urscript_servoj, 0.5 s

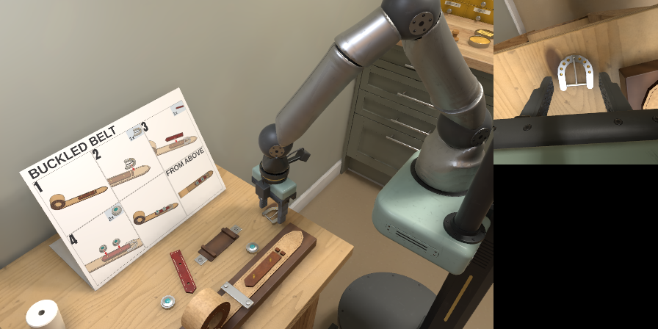R joints -61 33 -12 116 12 33 -39, 323 358 25, 0 0 -100, -98 17 0, 58. Torso joints 543. Camera -111 954 818, 50 -57 -66, -75 -66 0
servoj([-1.0718, 0.5723, -0.2061, 2.0226, 0.2067, 0.5703, -0.6736])
rq_move(120)
set_torso([0.543])

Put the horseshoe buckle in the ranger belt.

servoj([-1.0625, 0.5972, -0.1948, 2.0236, 0.2128, 0.5424, -0.6789])
